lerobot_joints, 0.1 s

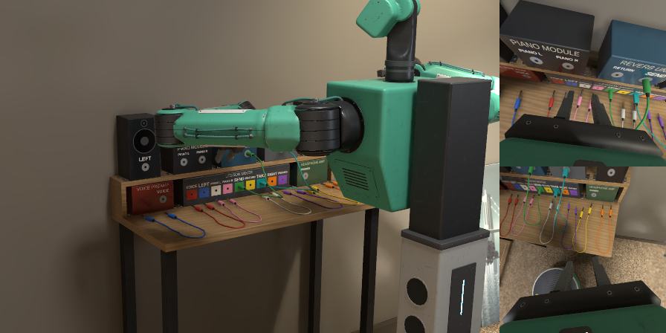R joints 86 86 -66 140 89 -80 35, 433 -332 282, 44 16 -88, 34 -94 0, 37. L joints 85 31 -90 100 47 -75 74, 713 104 170, 65 0 -76, -1 -100 -1, 34. Torso joints 663. Base. Camera -1108 1249 632, 80 -55 -22, -56 -83 1
{"right_j1.pos": 86.0, "right_j2.pos": 85.9, "right_j3.pos": -65.7, "right_j4.pos": 139.5, "right_j5.pos": 89.4, "right_j6.pos": -80.3, "right_j7.pos": 35.1, "right_grip.pos": 33, "left_j1.pos": 85.3, "left_j2.pos": 31.5, "left_j3.pos": -90.1, "left_j4.pos": 99.8, "left_j5.pos": 46.8, "left_j6.pos": -74.6, "left_j7.pos": 73.9, "left_grip.pos": 31, "t1.pos": 663.1, "forward.pos": 0.0, "left.pos": 0.0, "turn_left.pos": 0.0}

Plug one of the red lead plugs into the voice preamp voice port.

{"right_j1.pos": 86.0, "right_j2.pos": 85.9, "right_j3.pos": -65.7, "right_j4.pos": 139.5, "right_j5.pos": 89.3, "right_j6.pos": -80.3, "right_j7.pos": 35.0, "right_grip.pos": 33, "left_j1.pos": 84.1, "left_j2.pos": 37.1, "left_j3.pos": -91.5, "left_j4.pos": 102.0, "left_j5.pos": 45.8, "left_j6.pos": -71.3, "left_j7.pos": 72.9, "left_grip.pos": 31, "t1.pos": 662.9, "forward.pos": 0.0, "left.pos": 0.0, "turn_left.pos": 0.0}
